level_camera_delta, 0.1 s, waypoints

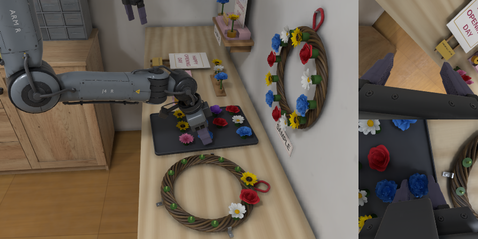R 86 613 689, 37 93 5, 14 0 -99, 37. L -188 468 1316, 15 99 -1, 64 -11 -76, 94. Base. Camera 644, 0 62 78, 100 0 0

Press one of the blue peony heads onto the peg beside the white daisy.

R500465491500500500496 L500500500 B500500500
